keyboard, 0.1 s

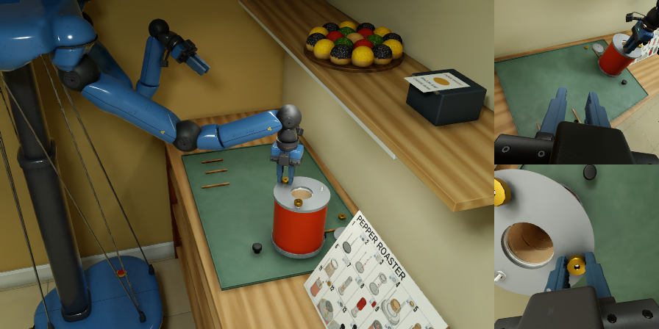R 133 921 1320, 1 100 0, -95 1 30, 25. L -153 722 1734, 75 55 -38, -37 -13 -92, 28. Base. Camera 1156, 1 55 84, 100 -1 0

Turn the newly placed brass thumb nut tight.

R> s1 e12 x10
